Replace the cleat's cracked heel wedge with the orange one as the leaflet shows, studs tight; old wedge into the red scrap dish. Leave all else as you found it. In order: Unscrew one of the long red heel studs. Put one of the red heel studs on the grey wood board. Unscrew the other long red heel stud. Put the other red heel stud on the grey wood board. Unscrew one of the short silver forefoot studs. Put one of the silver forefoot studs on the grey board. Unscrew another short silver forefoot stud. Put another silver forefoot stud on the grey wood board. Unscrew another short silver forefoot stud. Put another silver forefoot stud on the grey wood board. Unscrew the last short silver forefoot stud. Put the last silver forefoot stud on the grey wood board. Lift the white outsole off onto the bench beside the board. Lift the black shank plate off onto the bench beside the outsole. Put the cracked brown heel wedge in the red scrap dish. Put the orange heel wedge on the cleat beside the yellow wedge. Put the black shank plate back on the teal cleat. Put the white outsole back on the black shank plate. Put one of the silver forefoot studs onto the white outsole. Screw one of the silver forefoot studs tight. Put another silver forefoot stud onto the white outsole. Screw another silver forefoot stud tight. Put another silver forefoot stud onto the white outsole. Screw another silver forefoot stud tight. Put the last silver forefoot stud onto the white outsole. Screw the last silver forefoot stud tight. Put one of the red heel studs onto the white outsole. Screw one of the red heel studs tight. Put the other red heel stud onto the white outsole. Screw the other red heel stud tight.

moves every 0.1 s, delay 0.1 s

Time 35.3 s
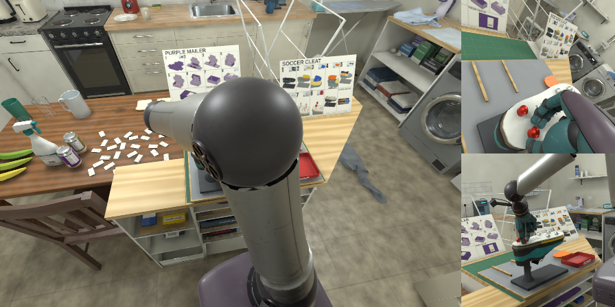C549 R481629373499600501579500562022t515528625i523565625m506565626r490540566l479540559e509533290

R500501498499572500500
R501501498499569500500
R500501498498550500500
R500501498498528501500
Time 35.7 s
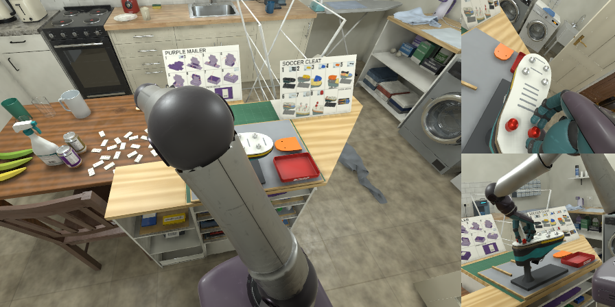C549 R481629373500600502599500488022t515528625i523565625m506565626r490540566l479540559e494541300

hold
R502500498499504501500
hold
hold
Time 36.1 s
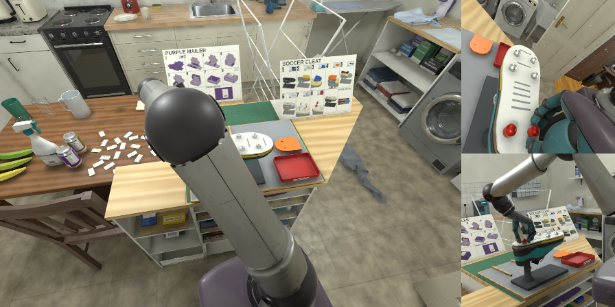C549 R481630373500600500596500472022t515528625i523565625m506565626r490540566l479540559e491544305

hold
Rt500506500i500495500m500495500
R501499500
Rt500506500i500495500m500494500
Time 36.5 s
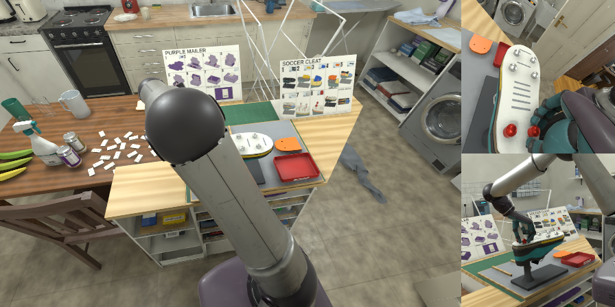C549 R481630373500600500596500472017t515531625i523563626m506563626r490540566l479540559e491544305

Rt500501500i500495500m500494500
R501500499500499500500t500503499i500499499m500499499
R501500499500498500500t500508498i500497499m500497498r500500499
R501500500500493500500t501513496i499496498m500496497r500500497l500500497
R501499500500486500500
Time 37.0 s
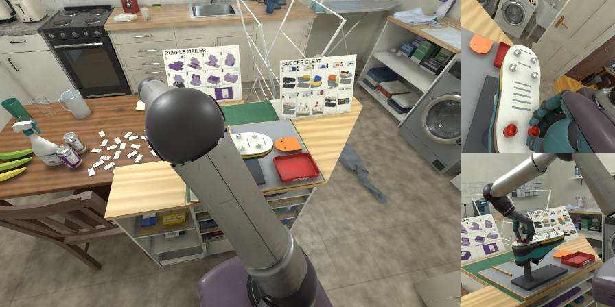C549 R481630373500600500596500473012t515533625i524560625m506560626r490540566l479540559e491544305

R502499499500468500500i499495499m500494498r500500497
R502499499500450500500r500500497l501500498
R502499499501436500500l501501498
R501499499501431500500i499495498r500500497l501501498
